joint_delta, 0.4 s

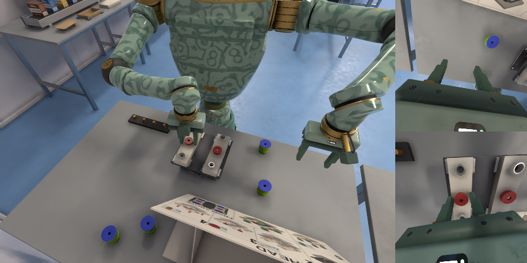R joints 74 14 -75 94 111 -124 -65, 448 -17 110, 1 0 -100, -6 100 0, 38. L joints 113 61 -115 99 124 -94 56, 479 360 167, 1 1 -100, -13 -99 -1, 62. Torso joints 352. Base. Camera 855 129 655, -63 -17 -76, -24 97 -3

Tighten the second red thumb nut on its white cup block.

R446483565501497414025500 B500500500
